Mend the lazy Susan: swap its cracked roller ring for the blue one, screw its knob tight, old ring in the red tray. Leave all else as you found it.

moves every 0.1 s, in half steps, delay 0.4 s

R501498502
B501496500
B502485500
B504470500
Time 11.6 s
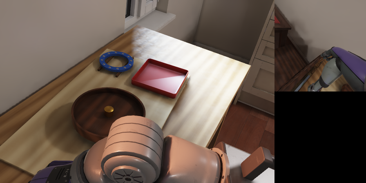C539 R477623310500600500403500524093t515490622i521603619m504605623r487605619l472601598e529581304

B506457500
B507447500
B508441500
B508440500
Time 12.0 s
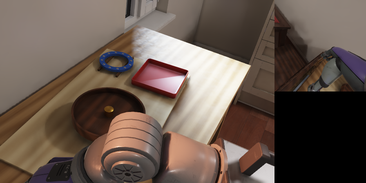C539 R478623316500600500403500524093t515490622i521603619m504605623r487605619l472601598e530581311

B507443501
B506451501
R503498498 B505461500
B504474500
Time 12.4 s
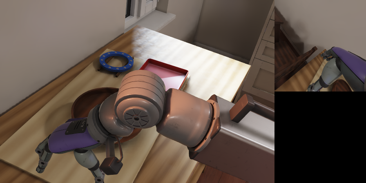C539 R481623341500600500403500524093t515490622i521603619m504605623r487605619l472601598e532581335

hold
hold
hold
hold
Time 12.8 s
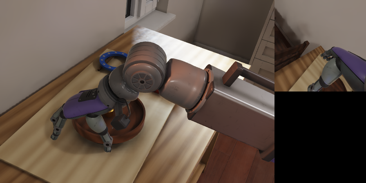C539 R483623357500600500403500524093t515490622i521603619m504605623r487605619l472601598e534581351

hold
hold
hold
hold
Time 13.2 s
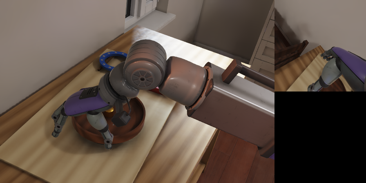C539 R482623357500600500403500524093t515490622i521603619m504605623r487605619l472601598e534581351

R501500502e500500500
Re501498502
Re500498500
Re502496499
Re502496499
Re502494499
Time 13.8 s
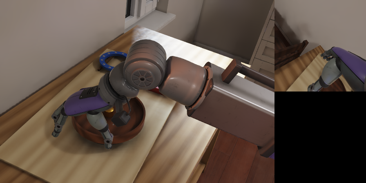C539 R482623357500600500403500524093t515490622i521603619m504605623r487605619l472601598e534581351

Re503494500
Re502494499
Re503494500
Re503494500
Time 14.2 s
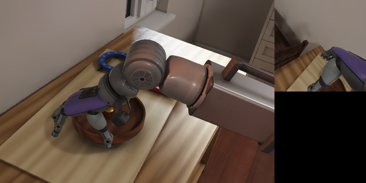C539 R482623357500600500403500524093t515490622i521603619m504605623r487605619l472601598e534580351

Re503494500
R503496500e503492500
Re502494499
Re501496502
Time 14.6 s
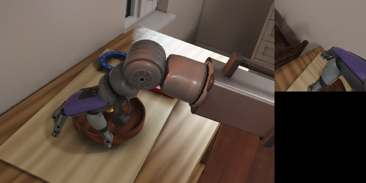C539 R482623357500600500403500524093t515490622i521603619m504605623r487605619l472601598e535579351

hold
hold
hold
hold
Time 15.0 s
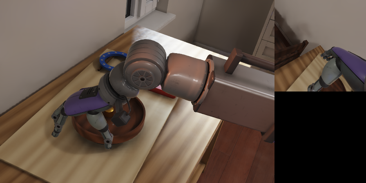C539 R482623357500600500403500524093t515490622i521603619m504605623r487605619l472601598e535577351

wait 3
Ri501500500m501500500r500487503l500496502
Ri502500500r500461499l501477507
Rm502500500r502436478l506450499
Ri502500500r503443462l509441480
Rr503465461l508454468
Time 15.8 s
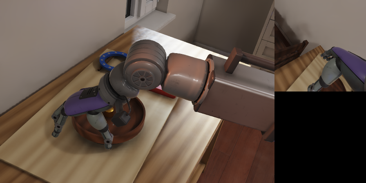C539 R482623357500600500403500524093t515490622i521603619m504605623r487605620l472601598e535577351

Rr502487475l505478474
Rr501496490l503493486
R502498503t500501500m500499500r501498496l502498493
R505502519500504500500t500505500i500496501m500496500
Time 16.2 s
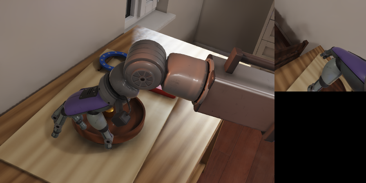C539 R482623357500600500403500524093t515490622i524603619m506605623r490539596l478545594e535577351

R511510543500512500500t500508500i500493502m500492500
R517520570500520500500t500510500i500491503m500490500r500500499
R523526594500526500500t500511500i500493502m500489500
R524532611500530500500t500511500i500493502m500489500
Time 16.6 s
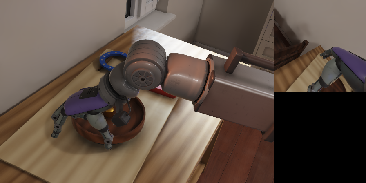C539 R482623357500600500403500524093t515491622i524603619m506605623r491531579l481532572e535578352

R524534618500534500500t500511500i500492501m500488500
R526534617501534502500t500510500i500491501m500488500
R527534621503534500500m500495500
R527536621502534499500t500506500i500494500m500496500
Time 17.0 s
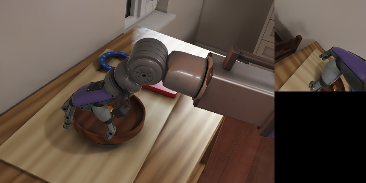C539 R486628372500600500407500538076t515502622i524594622m506593623r492531578l481532571e538582363

R525536620500534500500i500495500m500498500
R525534613501532502500t500498500i500496500
R523530604503530500500t500499500i500497500
R519522582502522499500i500499500m500498500
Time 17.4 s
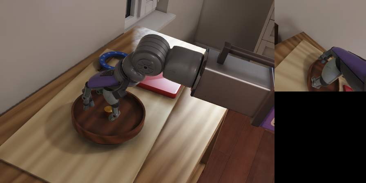C539 R491635396500600500419500558054t515513622i524585623m506581623r492531578l481532571e539588377

R513516559502516499500t500510498i499494500m500494499r500500498l501500498
R508508529t500501500i500499500m501500500r499500500l501500500
R504502512503504500500
Rm500503500r500500501
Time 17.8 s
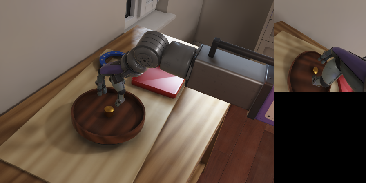C539 R495642418500600499433500574050t515514622i524580623m506579623r492531578l481532571e540593391

hold
R502498499500500500500i500501500
hold
hold
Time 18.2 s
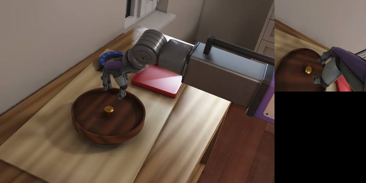C539 R497644424500600500437500578046t515517622i524578623m507578623r491531578l482532570e540594393

R503496500
hold
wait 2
R500502500500512500500t500502500
R500506500500528500500t500507499i500497500m500497500r500500498l500500499
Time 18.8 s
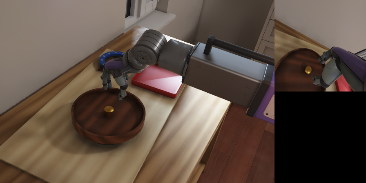C539 R497643424500600500437500578048t515516622i524579623m506579623r492531578l482532570e540594393

R499512498500542500500t500501500i500499500m500499500r500500499l500501500
R499516498500554500500t500505499i500497500m500498500
R496518498500560500500t500497500i500501500m500501500
R496518498500564500500t500498500
R497516500500562500500i500501500
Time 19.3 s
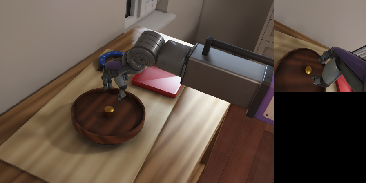C539 R497644424500600500447500585043t515519622i524578623m506578623r492531578l482532570e537595391

R498516501502560499500t500499500i500499500m500499500
R500520500502560499500m500499500
R499526498499560498500t500501500
R499528498499560498500
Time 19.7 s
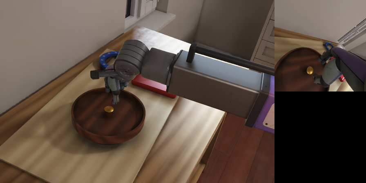C539 R496648423499600500485500599045t515518622i524578623m506578623r492531578l482533570e526599387

R498528501499560498500
R500524500500552500500
R501518502500542500500
R503510500499524498500
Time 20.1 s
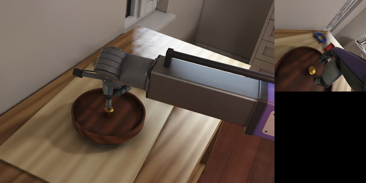C539 R495653423499600500527500596044t515518622i524577623m506577623r492531578l482533570e514603387

hold
hold
hold
R500498500t500501500i500498500
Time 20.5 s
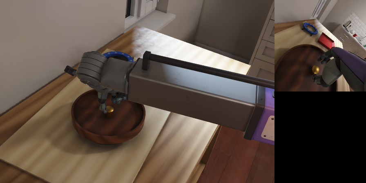C539 R495658423499600500557500582043t515518622i524577623m506577623r492531578l482533570e506606390

R499500498t500506499i500496500m500497500r500500499l501499499
R498504497t500499500i500499500m500501500r499500500l501500501
R498508497t500508499i499496500m500496500r500500499l501500500
R499510498t500499501i500501500m500499500r500500501l500500501
R499510498m500499500
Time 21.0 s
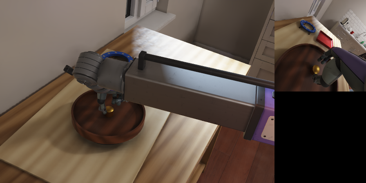C539 R495658423500600500558500581042t515519622i524576623m506577623r492531578l482533570e505607390

R500510500
R500510500t500498500
R503510500
R503510500
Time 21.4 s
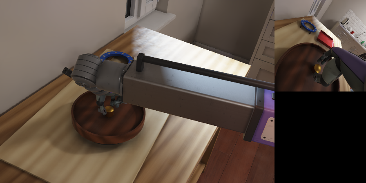C539 R494660423500600500558500581036t515523622i523574623m506574623r491531578l482532570e505609390

R503510500
R503510500
R502510499
R501498502
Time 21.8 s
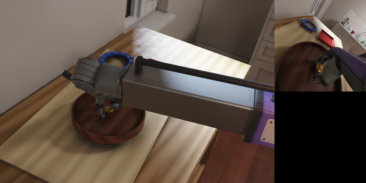C539 R494662423500600500558500581040t515520622i524575623m506575623r491531579l482532570e504611390

hold
hold
hold
hold
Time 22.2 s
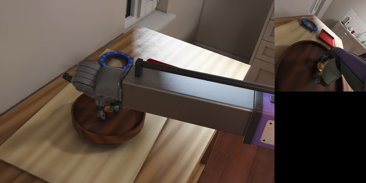C539 R494664422500600500558500581040t515520622i524575623m506575623r491531579l482532570e505611390

hold
R502494499t500502500i500497500m500499500
R502490499t500505500i500494500m500496500
Rm500496500
Rt500504500i500494500m500496500
R503498500t500504500i500494500m500496500
Rt500504500i500494500m500496500
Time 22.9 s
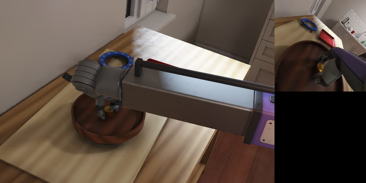C539 R494663423500600500558500581038t515521622i524574623m506575623r491531579l482532570e504611390

Rt500504500i500494499m500496500
Rt500499500i500499500m500496500
Rm500496501
Rt500501500i499498500m500501500
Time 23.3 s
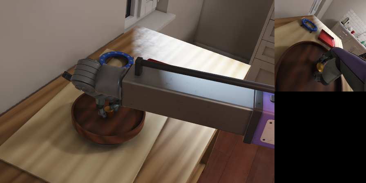C539 R494663423500600500558500581027t515526622i524567623m506569623r491531579l482532570e505610390

Rt501513497i499492499m500496498r500499498l501500499
Rt502522493i498488497m500491496r500499496l502499496
Rt502522492i498487497m500490496
R503498500500498500500t502522492i498486497m500489496r500499496l502499496
R503500500500496500500t502522492r500499496l502499496
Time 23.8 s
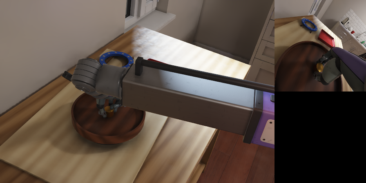C539 R494663423500600500558500581024t515527622i524565623m506567623r491531578l482532570e505610390

R503502500500486500500t502523491i498486496m499489496r500499496l501499496
R502502499501472502500t502524491r500499496l501499496
R502502499501458502500t502527489i497485496m499488495r500499496l501500497
R502500499500450500500t501529488i497483496m500487495r500499496l501500497
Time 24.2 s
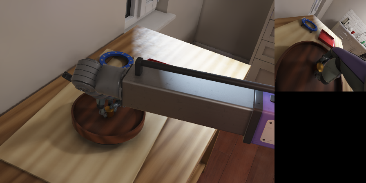C539 R494663423500600500557500582021t516528622i524564623m507565622r492530574l483531565e505611389

R503500500500442500500i497482495r500499496
R501500502500434500500t497528488m500488495r500499496l500500498
R500500500501420502500t494528488m500490496r500499496l500501499
R500500500500404503500
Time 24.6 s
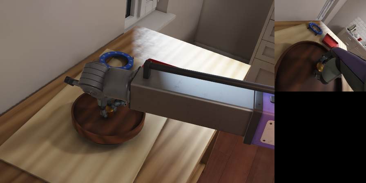C539 R494663422500600500536500593019t520530622i524565623m505564622r492529570l484530560e511611387

R500500500498390501500t491528488r500500497l500501499
R502500499500386500500
R503500500501386502500t497527488m500487494
R504500502500388503500
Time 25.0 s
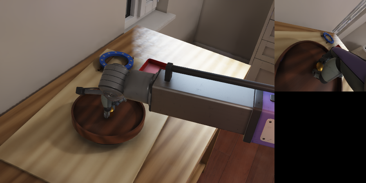C539 R494663423500600499483501599019t521530622i524565623m505563622r492528567l484530558e526610387

R505500503500388503500t502527488i497484495m500484493r500501498
R504498505497388502500
R504498505497388502500
R502498506497388502500
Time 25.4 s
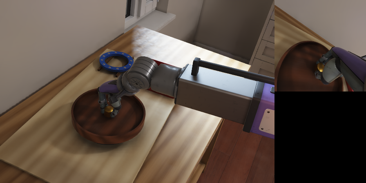C539 R494663422502600500419501558019t513530621i524563623m506566622r492528565l483531557e540610397

R501498504498386501500
R501496504498386501500t504528488i497485496m500485495r499500498
R500496503497386500500
R500496503497386500500
